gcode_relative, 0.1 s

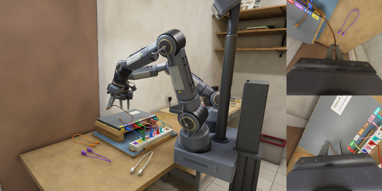R 578 61 205, 12 -23 -96, -88 -48 0, 36. L 505 278 279, 36 12 -92, -34 94 -1, 8. Base. Camera -185 984 543, 54 -81 -21, -83 -56 2

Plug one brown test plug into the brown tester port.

T1 G91 G1 X1.0 Y4.8 Z-0.5 A0.1 B-0.1 C-1.9 S35.5
T2 G91 G1 X-0.8 Y0.2 Z-0.8 A-0.1 B0.0 C0.1 S0.0
